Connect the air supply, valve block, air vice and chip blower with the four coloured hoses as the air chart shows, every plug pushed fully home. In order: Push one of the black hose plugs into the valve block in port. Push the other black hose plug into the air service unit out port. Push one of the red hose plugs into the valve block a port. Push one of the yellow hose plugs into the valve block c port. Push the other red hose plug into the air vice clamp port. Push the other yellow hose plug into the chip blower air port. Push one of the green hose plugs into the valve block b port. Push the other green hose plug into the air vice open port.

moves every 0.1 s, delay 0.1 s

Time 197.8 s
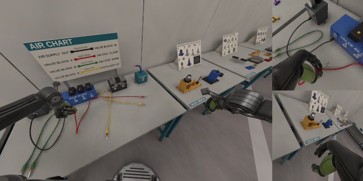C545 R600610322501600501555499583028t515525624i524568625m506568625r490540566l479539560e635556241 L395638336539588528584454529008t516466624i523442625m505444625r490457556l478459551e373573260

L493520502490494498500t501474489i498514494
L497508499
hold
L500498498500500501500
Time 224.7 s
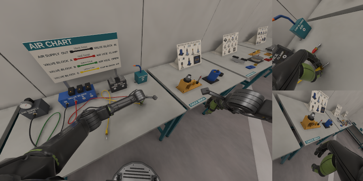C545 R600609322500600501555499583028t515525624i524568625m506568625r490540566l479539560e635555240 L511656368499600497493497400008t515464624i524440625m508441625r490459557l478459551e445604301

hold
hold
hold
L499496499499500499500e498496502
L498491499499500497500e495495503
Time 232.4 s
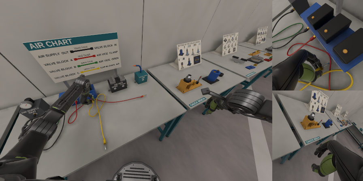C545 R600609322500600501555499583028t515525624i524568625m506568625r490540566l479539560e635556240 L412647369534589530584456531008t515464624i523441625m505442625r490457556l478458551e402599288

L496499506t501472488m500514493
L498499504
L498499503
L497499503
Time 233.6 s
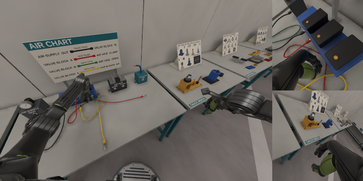C545 R600609322500600501555499583028t515525624i524568625m506568625r490540566l479539560e635556240 L410647373534589531584456532000t515456624i524445626m506447626r490460565l479461559e404598290

Lt501491497i499505498m500506497r500499500l500500499
Lr500500497l501500497
Lt500496499i499501499m500503499
Lr500500497l501500497
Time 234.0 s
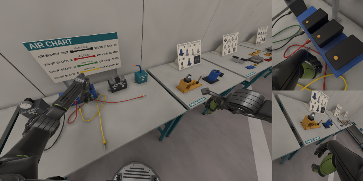C545 R600609322500600501555499583028t515525624i524568625m506568625r490540566l479539560e635556240 L410647373534589531584456532000t516455624i524447625m507449625r490460564l479461558e404598290

Lr500500497
Lr500499498l500499498
hold
Lr500499499
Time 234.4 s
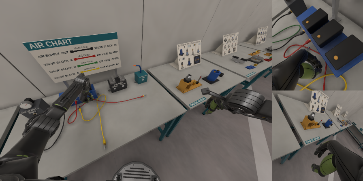C545 R600609322500600501555499583028t515525624i524568625m506568625r490540566l479539560e635556240 L410647373534589531584456532000t516456624i523447625m507449626r490460561l479460555e404598290

L501498497i500501500m499502499
L505494488t500502500i500498500m500498499r500500501l500500501
L507491477499500501500t500510500i500492500m500491499r500500502l500501502
L503491471496498503500t499515500i500488500m500487500l501502503
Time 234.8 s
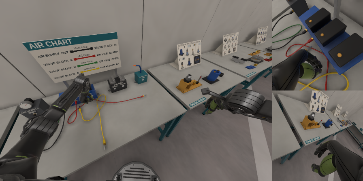C545 R600609321500600501555499583028t515525624i524568625m506568625r490540566l479539560e635556240 L411645367533589531585457532000t516458624i523445625m506446625r490459562l479460556e401599286

L497494468493496506500i500490500r500500502l500502503
L492496467490496509500r500500502l500500502
L488498466488496510500t500503500m500498500l500500501
L488498466488495510500r500500502l500499501e485486496
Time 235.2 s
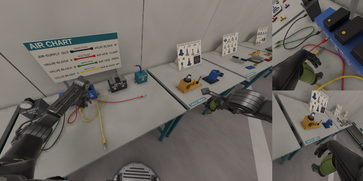C545 R600609322500600501555499583028t515525624i524568625m506568625r490540566l479539560e635556240 L408644353520596520587473542021t515471624i523435625m506435626r490459564l479461558e397600282

L488498466488495510500e476468500
L486498465488495510500r500500502e476461502
L487498467489495509500l500500501e483465503
L492499480493496505500e492479503
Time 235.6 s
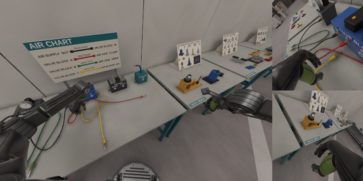C545 R600609322501600501555499583028t515525624i524568625m506568625r490540566l479539560e635556240 L402644338504600504586494551021t515471624i523435625m506435625r490460566l479461559e388586282

L497499494
hold
hold
hold
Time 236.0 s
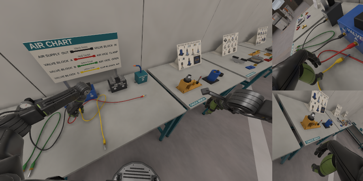C545 R600610322501600501555499583028t515525624i524568625m506568625r490540566l479539560e635556240 L402644336503600502585496553022t515471624i523435625m506435625r490460566l479461560e387584282

L500501499
L502513497
L505524495
L504524496
L502518499
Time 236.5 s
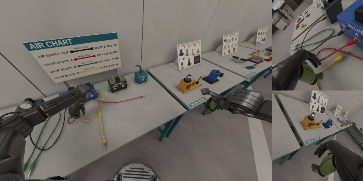C545 R600610322501600501555499583028t515525624i524568625m506568625r490540566l479539560e635556240 L403651335504600502585496553022t515471624i523435625m506435625r490460566l479461560e389588282

L502512502
L503507505
L504503510
L505501515
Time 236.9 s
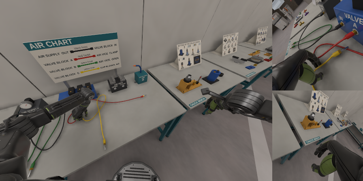C545 R600609322501600501555499583028t515525624i524568625m506568625r490540566l479539560e635556240 L404656337504600502585496553022t515471624i523435625m506435625r490460566l479461560e392590285

L506499517
L506499517
L507499516
L508498514
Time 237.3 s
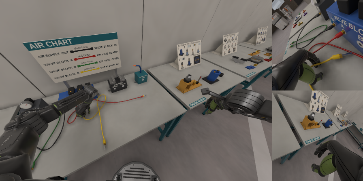C545 R600610322501600501555499583028t515525624i524568625m506568625r490540566l479539560e635556240 L407656345504600502585496553022t515471624i523434625m506435625r490460566l479461560e398591290

L507494509
L504489506
L499481503
L492475499500497500500e492487501
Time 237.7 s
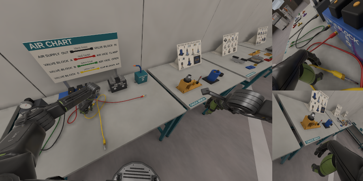C545 R600610321500600501555499583028t515525624i524568625m506568625r490540566l479539560e635556240 L409653349504600502585496553022t515472624i523434625m506435625r490460566l479461560e400589293

L484469497500492500500e488482499
L476467495500490500500e486477500
L469474492500493500500e482479493
L466484489e481486488
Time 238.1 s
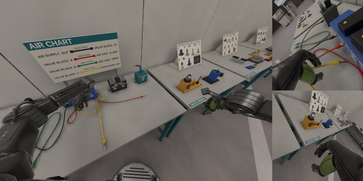C545 R600609322500600501555499583028t515525624i524568625m506568625r490540566l479539560e635556240 L401640348503600503579496561022t515472624i523434625m506435625r490460566l479461560e393580291

L478492491
L493497496
L499499499
L500499500
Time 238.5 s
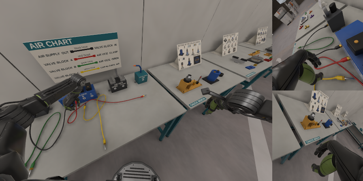C545 R600609322501600501555499583028t515525624i524568625m506568625r490540566l479539560e635555240 L394637345503600502578496562022t515472624i523434625m506435625r490460566l479461560e390578289

hold
hold
hold
L501507507500508500500t500503500i500498500m500497500
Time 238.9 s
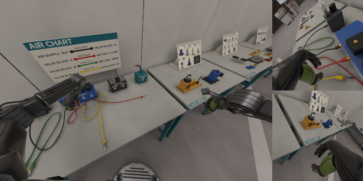C545 R600609322501600501555499583028t515525624i524568625m506568625r490540566l479539560e635556240 L394637346503600502578496562022t515472624i523434625m506435625r490460566l479461560e390578288

L502515515500516500500
L502518518500519500500
L502518518500519500500
L502518518501518500500
